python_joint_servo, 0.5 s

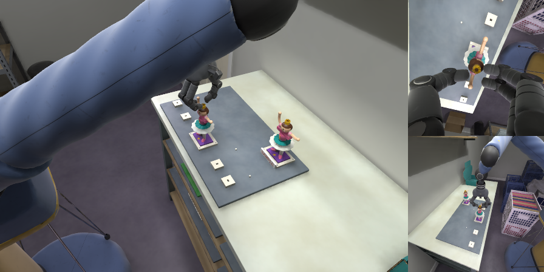R joints 125 27 -118 113 -71 24 -12, 692 -98 183, 0 -4 -100, -100 -8 0, 25, tips 0 -24 159, 15 23 161, -15 22 160. Torso joints 601. Camera 252 -729 764, 42 59 -69, 82 -57 1
arm.servo_j([2.175, 0.464, -2.052, 1.971, -1.233, 0.411, -0.216])
arm.gripper.move(0.025)
arm.move_thumb(0.000, -0.024, 0.159)
arm.move_index(0.015, 0.023, 0.161)
arm.move_middle(-0.015, 0.022, 0.160)
torso.move(0.601)

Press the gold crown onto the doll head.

arm.servo_j([2.280, 0.458, -2.062, 1.985, -1.229, 0.507, -0.207])
arm.gripper.move(0.068)
arm.move_thumb(0.000, -0.047, 0.175)
arm.move_index(0.015, 0.045, 0.176)
arm.move_middle(-0.015, 0.045, 0.176)
